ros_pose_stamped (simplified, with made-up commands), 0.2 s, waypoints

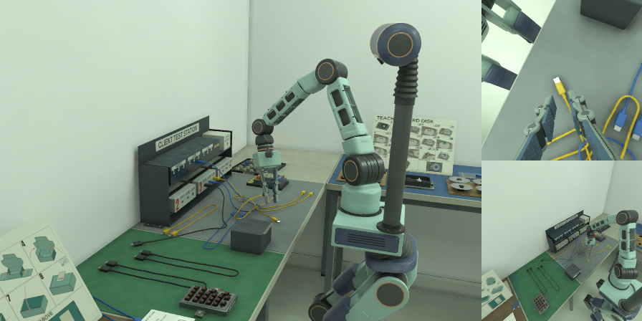R 373 -91 887, -24 29 -93, 77 64 0, 23. Base. Camera -80 1624 1536, 31 -91 -27, -95 -33 2
pose: {position: {x: 0.3726, y: -0.0909, z: 0.8873}, orientation: {x: -0.420, y: -0.888, z: -0.080, w: 0.173}}
gripper: {position: 0.0228}
base: {forward: 0.0000, left: 0.0000, turn_left: 0.000}

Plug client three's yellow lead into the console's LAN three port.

pose: {position: {x: 0.3555, y: -0.0746, z: 0.8738}, orientation: {x: -0.364, y: -0.911, z: -0.070, w: 0.179}}
